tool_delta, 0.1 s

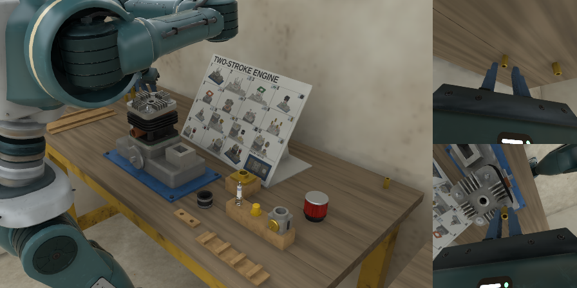R -233 372 1049, 1 100 -1, -88 0 -47, 13. L -265 560 1524, 16 88 44, -94 1 34, 29. Base. Camera 619, 0 46 89, 100 0 0

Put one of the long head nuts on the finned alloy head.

R498500506500500500487 L500500500
